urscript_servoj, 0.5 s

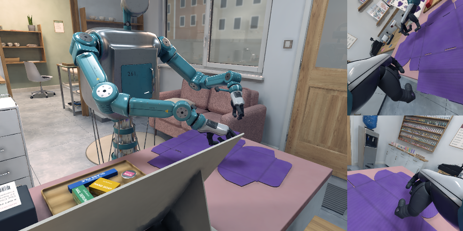R joints 58 15 -60 63 44 -32 33, 652 -15 851, 12 43 -89, 94 23 24, 22, tips 16 21 106, 17 72 107, 6 43 74. L joints 40 35 -24 88 58 -66 -29, 577 251 875, 13 1 -99, -70 71 -8, 22, tips 16 -21 106, 17 -72 107, 6 -44 74. Torso joints 307. Base. Camera 1012 -741 1223, -62 72 -31, 76 65 2
servoj([1.0129, 0.2565, -1.0399, 1.0963, 0.7695, -0.5550, 0.5804]) # right
rq_move(196) # right
set_thumb([0.016, 0.021, 0.106]) # right
set_index([0.017, 0.072, 0.107]) # right
set_middle([0.006, 0.043, 0.074]) # right
servoj([0.6979, 0.6062, -0.4151, 1.5302, 1.0078, -1.1569, -0.5128]) # left
rq_move(196) # left
set_thumb([0.016, -0.021, 0.106]) # left
set_index([0.017, -0.072, 0.107]) # left
set_middle([0.006, -0.044, 0.074]) # left
set_torso([0.307])
set_base([0.000, 0.000, 0.0000])

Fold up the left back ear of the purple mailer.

servoj([1.0234, 0.2174, -1.0529, 1.0031, 0.8117, -0.5065, 0.5258]) # right
rq_move(192) # right
set_thumb([0.016, 0.020, 0.106]) # right
set_index([0.017, 0.074, 0.108]) # right
servoj([0.9248, 0.3694, -0.5191, 0.9848, 1.1493, -1.0643, -1.0487]) # left
rq_move(192) # left
set_thumb([0.016, -0.020, 0.107]) # left
set_index([0.017, -0.074, 0.108]) # left
